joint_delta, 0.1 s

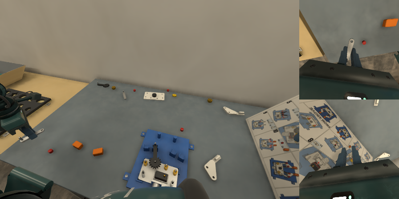R joints 93 69 -84 106 -87 99 -114, 428 -351 169, 0 0 -100, 48 88 -1, 18. L joints 92 114 -98 114 -93 84 -27, 240 541 79, 0 0 -100, -45 -90 0, 13. Torso joints 349. Base. Head 17 40. Camera 110 25 487, 73 22 -64, 29 -96 0

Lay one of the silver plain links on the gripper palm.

R523501473499507493499500 L507477543543520554473487 B500500500 E499500
